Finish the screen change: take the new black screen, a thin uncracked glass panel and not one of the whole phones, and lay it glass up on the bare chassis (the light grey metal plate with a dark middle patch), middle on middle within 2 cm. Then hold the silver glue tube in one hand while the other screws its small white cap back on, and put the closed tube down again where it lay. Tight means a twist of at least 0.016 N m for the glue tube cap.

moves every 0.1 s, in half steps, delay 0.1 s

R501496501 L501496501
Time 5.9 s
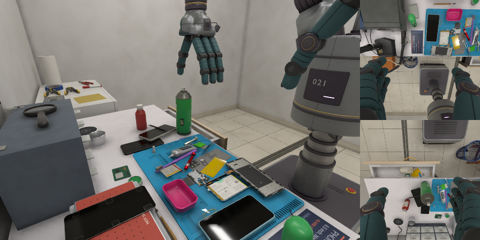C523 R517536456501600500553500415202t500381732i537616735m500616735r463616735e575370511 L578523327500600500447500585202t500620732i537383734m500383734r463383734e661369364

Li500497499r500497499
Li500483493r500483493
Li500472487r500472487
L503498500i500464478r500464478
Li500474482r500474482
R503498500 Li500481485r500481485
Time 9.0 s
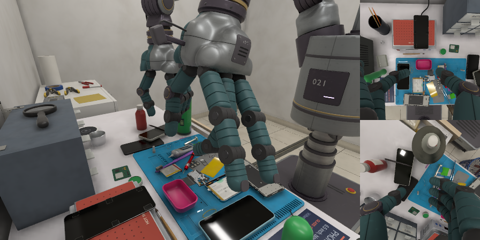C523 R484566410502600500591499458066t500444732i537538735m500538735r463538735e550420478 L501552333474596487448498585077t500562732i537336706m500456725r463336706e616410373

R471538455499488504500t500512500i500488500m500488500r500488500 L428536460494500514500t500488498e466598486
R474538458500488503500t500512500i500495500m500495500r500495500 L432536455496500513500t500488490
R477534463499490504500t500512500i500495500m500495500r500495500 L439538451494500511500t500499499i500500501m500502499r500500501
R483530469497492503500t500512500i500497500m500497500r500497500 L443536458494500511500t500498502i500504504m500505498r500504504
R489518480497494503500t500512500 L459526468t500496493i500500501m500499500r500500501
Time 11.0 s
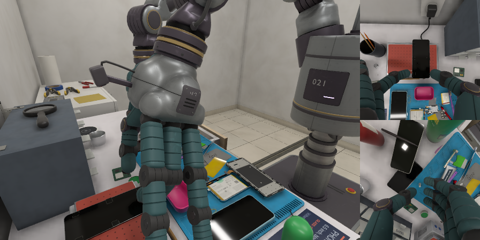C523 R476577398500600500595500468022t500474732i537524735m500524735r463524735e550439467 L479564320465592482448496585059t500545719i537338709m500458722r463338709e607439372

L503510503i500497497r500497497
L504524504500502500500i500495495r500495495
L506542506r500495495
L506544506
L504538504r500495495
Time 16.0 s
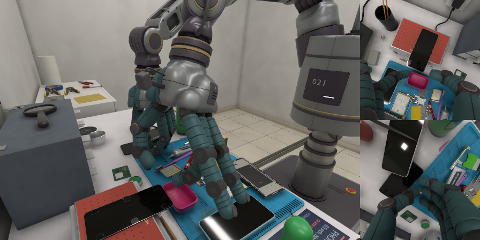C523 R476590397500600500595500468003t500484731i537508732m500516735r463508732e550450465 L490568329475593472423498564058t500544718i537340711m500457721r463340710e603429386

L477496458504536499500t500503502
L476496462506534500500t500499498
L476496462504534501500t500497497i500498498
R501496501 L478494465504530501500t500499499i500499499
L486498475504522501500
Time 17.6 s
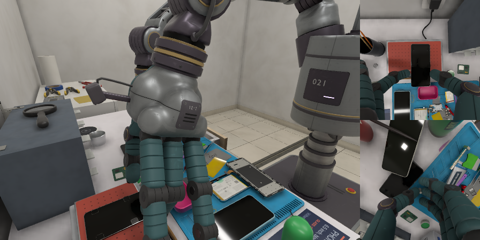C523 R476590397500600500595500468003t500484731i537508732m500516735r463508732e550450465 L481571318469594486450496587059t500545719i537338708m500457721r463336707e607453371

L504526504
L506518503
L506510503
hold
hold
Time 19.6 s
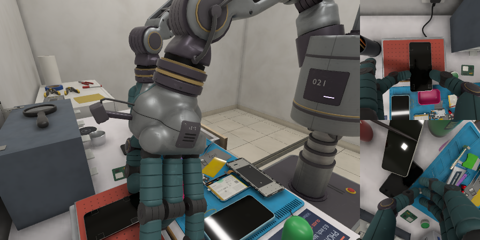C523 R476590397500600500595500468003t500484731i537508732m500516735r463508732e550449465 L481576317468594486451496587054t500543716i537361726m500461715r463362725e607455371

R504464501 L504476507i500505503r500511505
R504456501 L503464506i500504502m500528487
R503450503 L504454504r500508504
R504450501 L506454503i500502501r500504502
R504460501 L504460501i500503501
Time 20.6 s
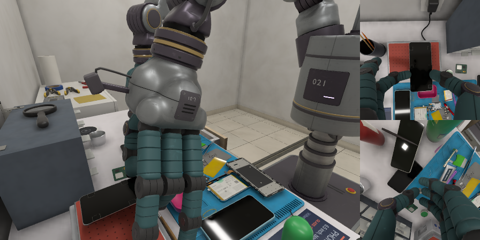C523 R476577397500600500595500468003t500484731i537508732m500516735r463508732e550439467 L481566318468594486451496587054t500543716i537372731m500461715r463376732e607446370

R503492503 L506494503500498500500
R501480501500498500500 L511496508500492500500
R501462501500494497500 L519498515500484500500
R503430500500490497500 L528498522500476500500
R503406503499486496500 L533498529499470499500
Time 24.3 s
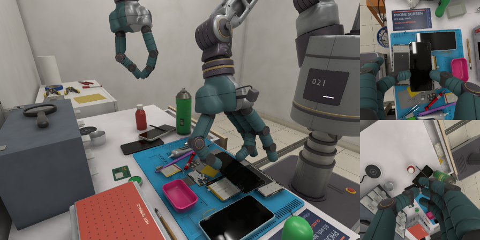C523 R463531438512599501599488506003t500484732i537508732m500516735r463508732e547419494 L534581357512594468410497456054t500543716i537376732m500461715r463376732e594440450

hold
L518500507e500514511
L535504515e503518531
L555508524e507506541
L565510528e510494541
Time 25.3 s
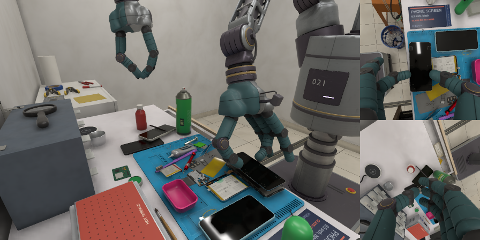C523 R463531438512599501599488506003t500484732i537508732m500516735r463508732e547419494 L552588365511594467410495457054t500543715i537376732m500461716r463376732e598438463

L501516499501498499500
L503504497501498499500
hold
Lt500480490m500529488
hold
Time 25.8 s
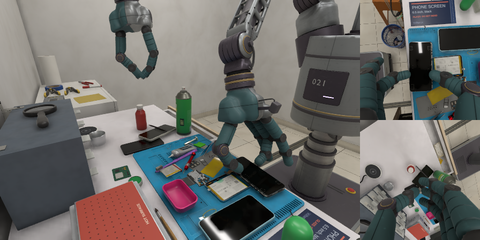C523 R463531438512599501599488506003t500484732i537508732m500516735r463508732e547419494 L552591365512594468410497456054t500542715i537376732m500460716r463376732e597440462

hold
L503498500500500500500t500489495m500515494
L503496500t500501500m500501500
L503492500t500501502m500499502
L504488499t500501503m500498504
L503486500t500502506i500495498m500496508r500495498
L503486500t500505511i500479489m500496511r500479489
L501486499t500505510i500478488m500496510r500478488
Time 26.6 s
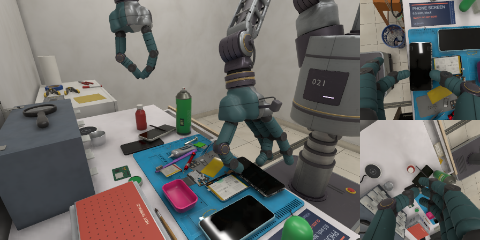C523 R463531438512599501599488506003t500484732i537508732m500516735r463508732e547419494 L552589365512594468410497456060t500545719i537372731m500456723r463372731e597439462

L503484497i500475483r500478486
L503480500i500481486m500500502r500480485
L503478500i500485488r500485488
L503484500r500490492
L503492500i500496497
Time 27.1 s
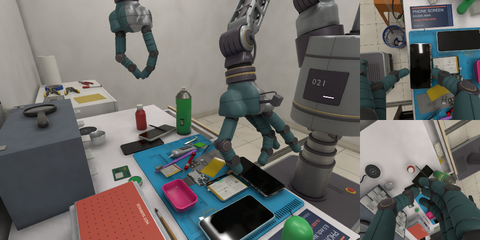C523 R463531438512599501599488506003t500484732i537508732m500516735r463508732e547419494 L552585365512594468410496456068t500550728i537339709m500453731r463339709e598436463

Li500498498
hold
hold
Li500494494
L503494500t500498495i500494495m500503495
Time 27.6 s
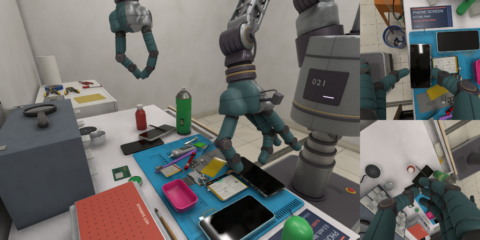C523 R463531438512599501599488506003t500484732i537508732m500516735r463508732e547419494 L552585365512594468410497456068t500549728i537342712m500453731r463336707e598436463

L501482499t500493487m500508483
L500468500501502501500t500489481m500511481
L487460507503512500500t500490494i500499499m500506499r500502501
L473462513506524497500t500503502i500498498m500499498r500500499
L463472517508532497500t500503499m500501495r500499499
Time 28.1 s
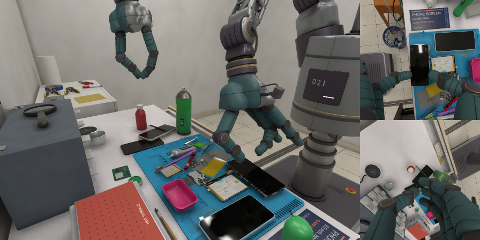C523 R463531438512599501599488506003t500484732i537508732m500516735r463508732e547419494 L550580366510594468408497461046t500538714i537338709m500464718r463338708e599430463

L459484519510534496500t500502496m500501493
L456492519510536496500t500500493m500501497
L454494522508536497500t500498497i500498498m500503498r500501501
L452492520510534499500t500492496i500502501m500512495r500508507
L451492524510534499500t500499501i500497497m500501500r500499500
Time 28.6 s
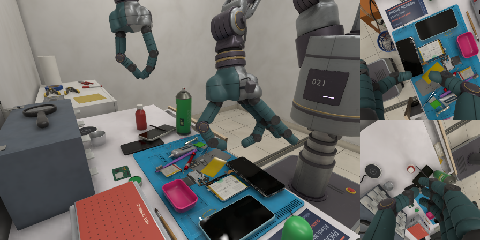C523 R463531438512599501599488506003t500484732i537508732m500516735r463508732e547419494 L538577371506596472400503492043t500538708i537339710m500467710r463336707e599425456

L448492524508536497500t500501501i500494494m500496502r500498498
L444494526507536496500i500496496
L441496526508536494500t500501500i500496496
L439496527508534494500i500496496m500499500
L441498526510534496500i500492492
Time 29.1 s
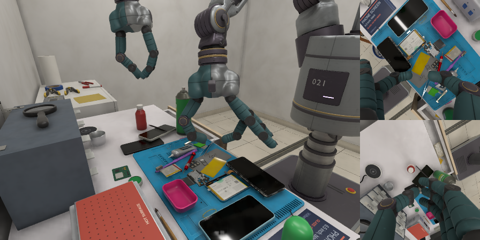C523 R463531438512599501599488506003t500484732i537508732m500516735r463508732e547419494 L523576378504597478403509524043t500537708i537344714m500466711r463336707e596428449

L441498529508536497500
L441500526507536496500
L438504529507536496500
L437514527507534496500
L438524526507534496500
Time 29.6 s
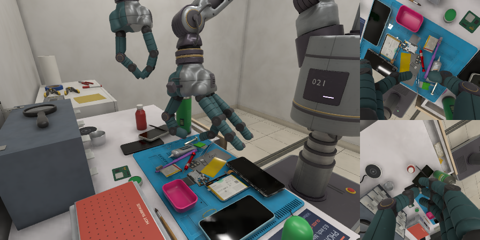C523 R463531438512599501599488506003t500484732i537508732m500516735r463508732e547418494 L507577385505598482417514554044t500538708i537344713m500465711r463336707e593439440

L452526523506526497500
L468520516504518501500
L485510507503508503500
hold
L503496500501500504500
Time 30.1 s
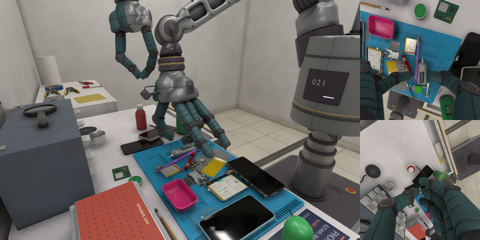C523 R463531438512599501599488506003t500484732i537508732m500516735r463508732e547418494 L497583390506598484428516568044t500538708i537344713m500465711r463336707e592452433

L504496499
hold
L504504499
L503518497
L503532497500502500500
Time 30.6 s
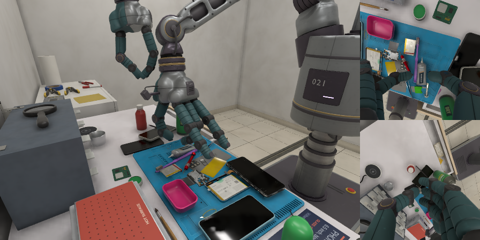C523 R463531438512599501599488506003t500484732i537508732m500516735r463508732e547419494 L497584390504599484428514568044t500538708i537344713m500465711r463336707e592451433

L501540496500502503500
L501536496500502503500
L503528497
L503518500
L506516500
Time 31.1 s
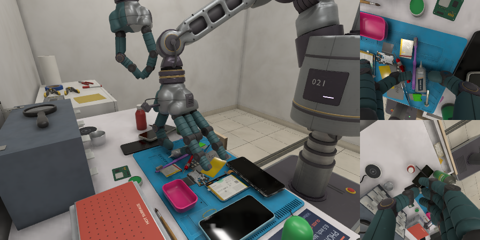C523 R463531438512599501599488506003t500484732i537508732m500516735r463508732e547419494 L497593389504599484429514569044t500538708i537344713m500465711r463336707e592459431

L504510499
hold
L503496500
hold
hold
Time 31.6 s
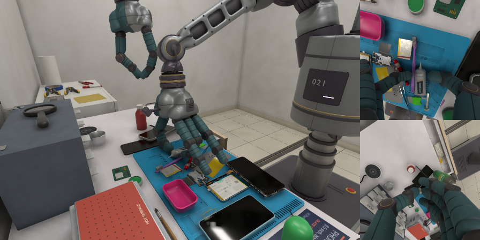C523 R463531438512599501599488506003t500484732i537508732m500516735r463508732e547419494 L497596389503599484429513569043t500537708i537344713m500465711r463336707e592460431

L504498499
L504500499
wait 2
Lt500495500m500505500
L507496499
Lm500505500
Lt500497500m500505500
Lt500497500m500505500
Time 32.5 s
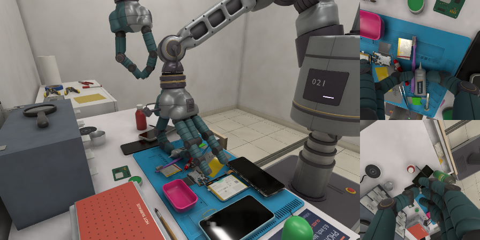C523 R463531438512599501599488506003t500484732i537508732m500516735r463508732e547419494 L497596389503599484429513569034t500533708i537344713m500471711r463336707e592460431

Lt500497500m500505500
Lt500501500m500505500
Lt500500499i500493494m500502499r500501501
L503496500t500498499i500496497m500504498r500506506
Lt500496498i500503502m500505497r500510508
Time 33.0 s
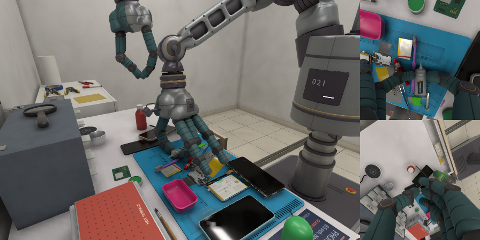C523 R463531438512599501599488506003t500484732i537508732m500516735r463508732e547419494 L497596389503599484429514569028t500532708i537342712m500475711r463337707e592460431

Li500510508r500510508
Lt500495498i500510508m500507497r500510508
Li500510507r500510507
Li500508506r500511507
Li500506504r500511507
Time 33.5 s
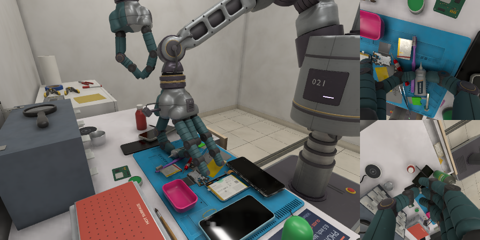C523 R463531438512599501599488506003t500484732i537508732m500516735r463508732e547419494 L497596389503599484429514569026t500531708i537354721m500476710r463353720e592460431

Lt500495498i500506504r500511506
Li500502501r500511506
Li500497498r500510505
Lr500510505
L504490499
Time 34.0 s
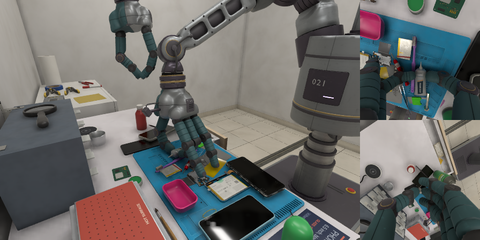C523 R463531438512599501599488506003t500484732i537508732m500516735r463508732e547419494 L497596389504599484429514569026t500530708i537362727m500476710r463369729e592460431

L506482497
L507466496501502504500e499478513
L510448496500504508500e500442528
L510440499499508516500
L510440499496512521500
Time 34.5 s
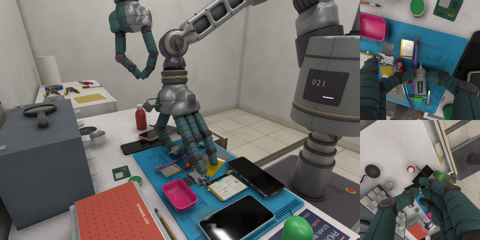C523 R463531438512599501599488506003t500484732i537508732m500516735r463508732e547419494 L498589388499599484430511570026t500530708i537361726m500476710r463375732e592445437

L514452497495516526500
L516454496495516528500
L516454496493518530500
L516456496495518531500
L516462496496518530500
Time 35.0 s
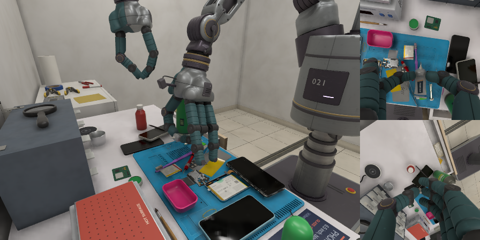C523 R463531438512599501599488506003t500484732i537508732m500516735r463508732e547419493 L499577387471594482440497580026t500530708i537361726m500476710r463375732e599415438

L517468491496516530500
L517470491497518531500
R503496500499500501500 L517472491497518531500e535470324
R504494499 L513470490499520533500e537494331
L510474496499520533500e535516341
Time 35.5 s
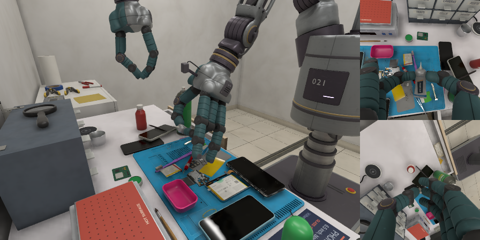C523 R463531438512599501599488506003t500484732i537508732m500516735r463508732e547418494 L502570386444581483456489589026t500530708i537361726m500476710r463375732e608401404

R504496501 L510474493500520534500e535532344
L511478491500520534500
R506498497 L513482493500522534500
R514496486 L513482493499522535500
R528494471 L513482490499522535500
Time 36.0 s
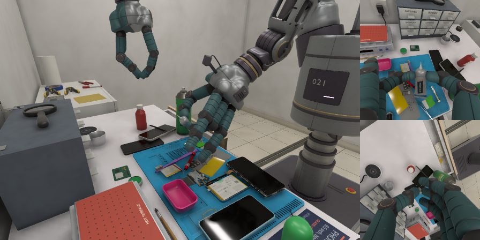C523 R463531438512599500599488506003t500484732i537508732m500516735r463508732e547418494 L504564385421561492477483596026t500530708i537361726m500476710r463375732e616409374

R548492449 L514486489499522535500
R563492430 L514486489499522535500
R573492417 L514486491499522535500
R576492414501498499500 L513486490499520535500e518584439
R576492415 L513488490499520535500e514586449
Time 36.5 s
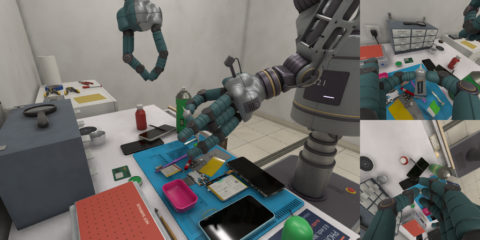C523 R477531422511599501599489506003t500484732i537508732m500516735r463508732e551410489 L506558384407536506500484599026t500530708i537361726m500476710r463375732e622424355

R574492416500500497500 L513490490499520535500e511584457
R574492416 L514488489496520535500e512590459
R574492416 L513488490496522535500e510588467
R576494415 L511488489496520535500
R576494417 L511490491496520533500
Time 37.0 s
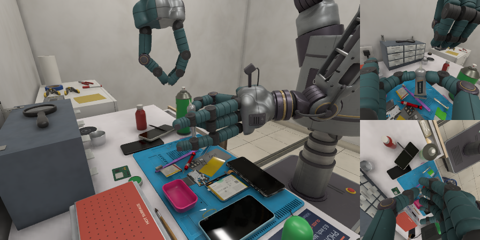C523 R495530401512599501599488506003t500484732i537508732m500516735r463508732e556406479 L508552383403507522521491597026t500530708i537361726m500476710r463375732e625442347

R573494420497500497500 L510494493497516525500
R566492427 L507496496499512518500
R552494444 L504498499500506511500
R535494464
R515496484 L503500503500498500500
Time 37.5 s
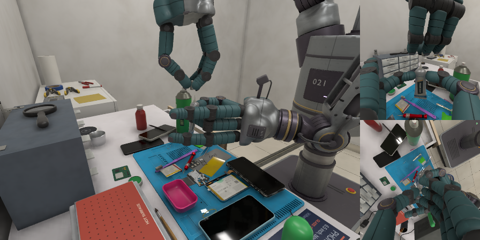C523 R511529383512599501599488506003t500484732i537508732m500516735r463508732e560405470 L510550382406490533533498594026t500530708i537361726m500476710r463375732e626452345

R506496497
L500498503
hold
hold
hold
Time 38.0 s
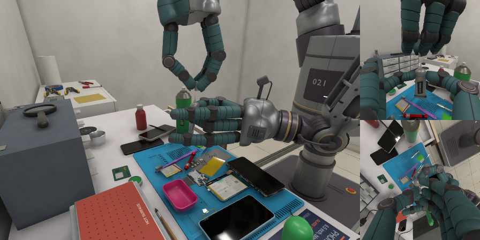C523 R512529381513599500599487506003t500484732i537508732m500516735r463508732e560405469 L510551382406491532532497595026t500530708i537361726m500476710r463375732e626452345

hold
R500496506 L500498503
hold
hold
hold
R500506503503500500500 L501496501
